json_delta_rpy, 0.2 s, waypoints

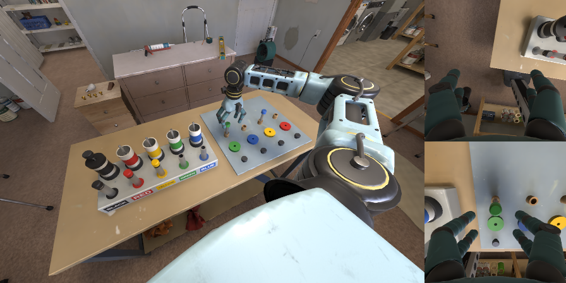R 454 -388 135, 0 0 -100, -17 -99 0, 65, tips 18 -40 131, 19 41 132, -19 40 131, -19 -40 131. L 442 360 323, 0 0 -100, 0 -100 0, 112, tips 19 66 131, 19 -66 131, -19 -66 131, -19 66 131. Base. Head -35 52. Camera 115 -44 590, 50 -36 -79, -58 -81 0

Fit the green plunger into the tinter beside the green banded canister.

{"right": {"position": {"x": -0.4, "y": -0.6, "z": -8.0}, "rotation": {"roll": -0.1, "pitch": -0.3, "yaw": 0.0}, "grip": 0.59, "thumb": {"thumb_x": 0.0, "thumb_y": -0.6, "thumb_z": -0.1}, "index": {"index_x": 0.0, "index_y": 0.9, "index_z": -0.1}, "middle": {"middle_x": 0.0, "middle_y": -0.4, "middle_z": 0.0}, "ring": {"ring_x": 0.0, "ring_y": -0.4, "ring_z": 0.0}}, "left": {"position": {"x": -0.3, "y": 0.4, "z": 0.0}, "rotation": {"roll": 0.0, "pitch": -0.1, "yaw": 0.0}}, "base": {"forward": 0.1, "left": 0.0, "turn_left": 0.0}}
